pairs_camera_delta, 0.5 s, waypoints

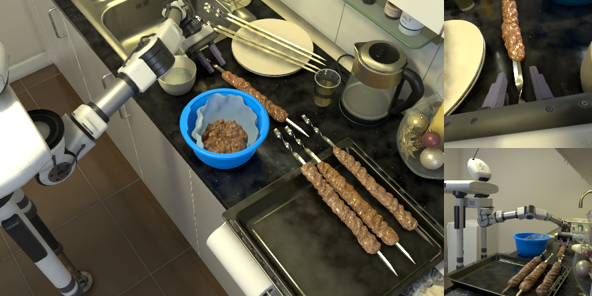R -19 -268 1550, 58 81 11, -72 57 -39, 40. Camera 1130, -1 -58 -82

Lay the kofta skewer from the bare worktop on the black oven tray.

position x=+0 y=+2 z=+3 rotation rx=+0.1 ry=+0.0 rz=+0.0 grip=-40
